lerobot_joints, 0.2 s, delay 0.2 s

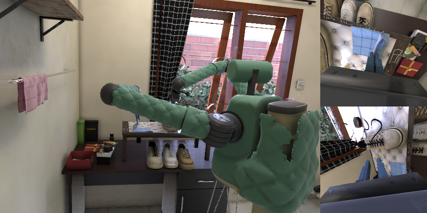R joints 129 28 -111 124 79 -95 33, 675 -70 1182, 59 -39 -71, -59 39 -71, 20. L joints 106 34 -105 90 111 -81 19, 842 114 1043, -8 -13 -99, 54 83 -15, 2. Torso joints 628. Base. Camera -454 1101 1457, 72 -67 -19, -67 -74 6
{"right_j1.pos": 128.9, "right_j2.pos": 27.7, "right_j3.pos": -111.4, "right_j4.pos": 124.0, "right_j5.pos": 79.5, "right_j6.pos": -95.2, "right_j7.pos": 33.0, "right_grip.pos": 18, "left_j1.pos": 105.9, "left_j2.pos": 34.4, "left_j3.pos": -104.7, "left_j4.pos": 90.1, "left_j5.pos": 111.0, "left_j6.pos": -81.2, "left_j7.pos": 19.2, "left_grip.pos": 2, "t1.pos": 627.7, "forward.pos": 0.0, "left.pos": 0.0, "turn_left.pos": 0.0}

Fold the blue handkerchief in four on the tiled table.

{"right_j1.pos": 128.9, "right_j2.pos": 27.7, "right_j3.pos": -111.4, "right_j4.pos": 123.9, "right_j5.pos": 79.5, "right_j6.pos": -95.2, "right_j7.pos": 33.0, "right_grip.pos": 18, "left_j1.pos": 110.3, "left_j2.pos": 26.6, "left_j3.pos": -112.6, "left_j4.pos": 98.5, "left_j5.pos": 96.8, "left_j6.pos": -80.7, "left_j7.pos": 35.0, "left_grip.pos": 0, "t1.pos": 627.4, "forward.pos": 0.0, "left.pos": 0.0, "turn_left.pos": 0.0}
